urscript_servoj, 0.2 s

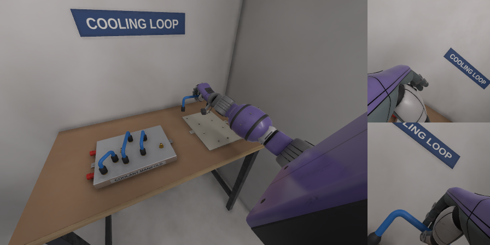R joints 41 57 -3 85 7 -17 49, 635 -535 152, 75 -21 -63, 61 -17 78, 8, tips 15 35 124, 21 58 126, 4 58 125, -12 56 122. L joints 54 29 4 136 65 -72 76, 466 89 322, 14 -96 -25, -99 -11 -10, 96, tips 15 12 123, 21 -106 124, 4 -106 125, -13 -107 122. Torso joints 420. Camera 158 -56 458, 63 -52 -58, -64 -77 0
servoj([0.7145, 0.9930, -0.0446, 1.4909, 0.1144, -0.3045, 0.8540]) # right
rq_move(234) # right
set_thumb([0.015, 0.035, 0.124]) # right
set_index([0.021, 0.058, 0.126]) # right
set_middle([0.004, 0.058, 0.125]) # right
set_ring([-0.012, 0.056, 0.122]) # right
servoj([0.9460, 0.5035, 0.0652, 2.3689, 1.1355, -1.2492, 1.3230]) # left
rq_move(0) # left
set_thumb([0.015, 0.012, 0.123]) # left
set_index([0.021, -0.106, 0.124]) # left
set_middle([0.004, -0.106, 0.125]) # left
set_ring([-0.013, -0.107, 0.122]) # left
set_torso([0.420])

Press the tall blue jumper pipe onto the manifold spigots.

servoj([0.7063, 0.9729, -0.0132, 1.7036, 0.0704, -0.5363, 0.8670]) # right
rq_move(255) # right
set_thumb([0.017, 0.054, 0.117]) # right
set_index([0.020, 0.046, 0.121]) # right
set_middle([0.004, 0.054, 0.124]) # right
set_ring([-0.012, 0.055, 0.121]) # right
servoj([0.9497, 0.5040, 0.0650, 2.3689, 1.1357, -1.2509, 1.3253]) # left
